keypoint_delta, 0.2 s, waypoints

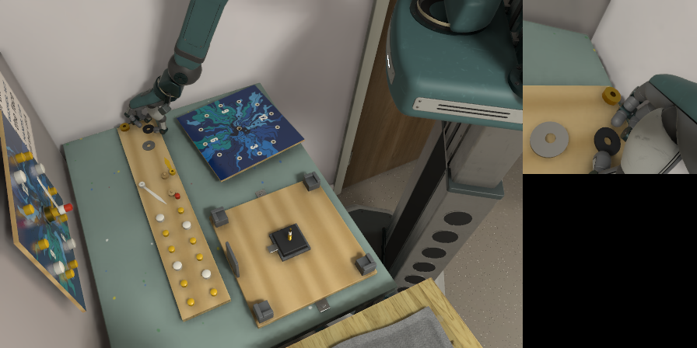R -300 833 763, -7 98 -17, -93 0 38, 21, tips 16 21 106, 17 71 107, 6 43 74. Base. Camera 840, 0 80 60, 100 1 0

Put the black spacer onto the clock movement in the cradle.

R501501501491500501505500495t501504500i501493500m500500500 B500500500
